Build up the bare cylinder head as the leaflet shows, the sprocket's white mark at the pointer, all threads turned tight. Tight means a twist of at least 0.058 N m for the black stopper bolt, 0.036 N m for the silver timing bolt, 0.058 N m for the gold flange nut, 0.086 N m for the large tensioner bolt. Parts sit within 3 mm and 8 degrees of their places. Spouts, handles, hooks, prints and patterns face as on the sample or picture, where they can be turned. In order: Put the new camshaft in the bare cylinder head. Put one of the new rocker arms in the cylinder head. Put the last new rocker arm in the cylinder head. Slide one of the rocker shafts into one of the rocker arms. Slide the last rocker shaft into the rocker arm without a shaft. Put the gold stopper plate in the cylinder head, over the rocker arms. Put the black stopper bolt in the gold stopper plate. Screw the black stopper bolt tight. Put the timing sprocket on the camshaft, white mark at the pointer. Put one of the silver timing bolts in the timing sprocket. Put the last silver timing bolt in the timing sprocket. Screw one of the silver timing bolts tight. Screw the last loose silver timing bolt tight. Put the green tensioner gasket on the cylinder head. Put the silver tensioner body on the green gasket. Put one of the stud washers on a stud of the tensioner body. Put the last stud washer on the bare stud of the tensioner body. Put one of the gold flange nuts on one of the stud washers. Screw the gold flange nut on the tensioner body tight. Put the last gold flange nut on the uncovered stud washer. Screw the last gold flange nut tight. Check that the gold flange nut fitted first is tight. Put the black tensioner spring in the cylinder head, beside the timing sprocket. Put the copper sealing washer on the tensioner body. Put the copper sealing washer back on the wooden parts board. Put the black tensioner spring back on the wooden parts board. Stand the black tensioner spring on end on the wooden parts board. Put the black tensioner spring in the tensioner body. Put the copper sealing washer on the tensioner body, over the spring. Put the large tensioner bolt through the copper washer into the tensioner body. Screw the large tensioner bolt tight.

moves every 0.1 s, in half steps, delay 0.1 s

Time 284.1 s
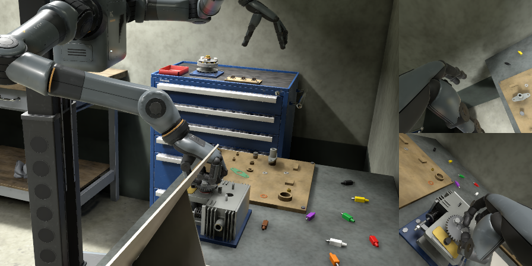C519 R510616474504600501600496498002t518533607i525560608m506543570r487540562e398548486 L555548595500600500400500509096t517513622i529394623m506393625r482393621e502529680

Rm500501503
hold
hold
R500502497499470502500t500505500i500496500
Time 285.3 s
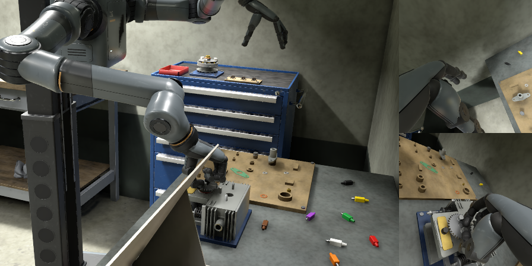C519 R511616475504600504590495543000t517535607i525557608m506544572r487541564e406549485 L555548595500600500400500509096t517513622i529394623m506393625r482393621e502529680

R496502502500574500500i500496498m500500497e454502509
R498502503501574498500t501505498i500495498m500500497r500500497e461534517
R499502502501572498500i500494497m500500497
R499502502498580499500t501506497m500500497r500501497
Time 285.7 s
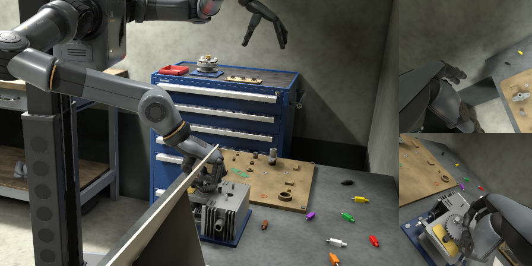C519 R510616474504600502600496495000t517536607i525557608m506544568r487541561e398549486 L555548596500600500400500509096t517513622i529394623m506393625r482393621e502529680

R499500502498594499500m500500497
R499500502498604499500t501507497m500500497r500501498
R499500502500608500500m500501498r500501499
R500500500500606500500
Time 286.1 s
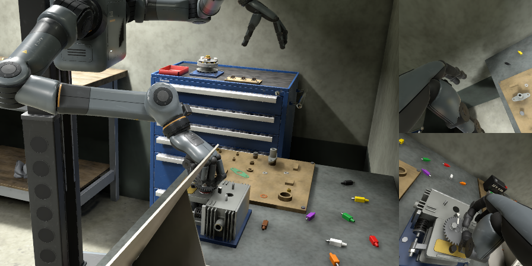C519 R510617474505600499575496434000t517536607i525557609m506544564r487542558e398568494 L555548595500600500400500509096t517513622i529394623m506393625r482393621e502529680

R500500500497608500500i499493496r500501499
R500498500497586500500t501504498i500497498e581542528
R501498498499542502500t500501500i500501500m500499500r500499500
Rt500499500r500499501
